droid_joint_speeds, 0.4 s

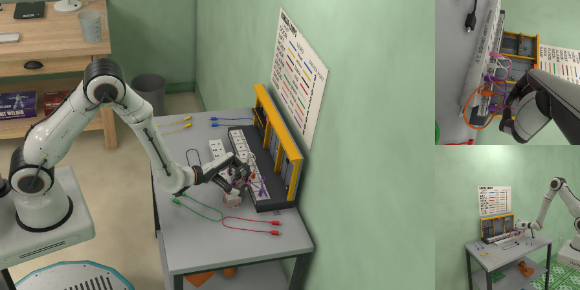R joints 13 35 127 11 -72 -40, 718 -149 894, 68 -60 -41, 72 65 24, 0, tips 24 52 154, 26 79 157, 9 64 89, -14 61 79, -31 60 72. Torso joints 510. Base. Camera 66 -1074 2033, 37 66 -65, 89 -45 4

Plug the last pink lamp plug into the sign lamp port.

[-0.49, 0.02, -0.32, 1.24, 0.40, -0.92, 1.00, 0.000, 0.000, 0.000, 0.000, 0.000, 0.000, 0.000, 0.000, 0.000, 0.000, 0.000, 0.000, 0.000, 0.000, 0.000, 0.000, 0.000, 0.000, 0.000]
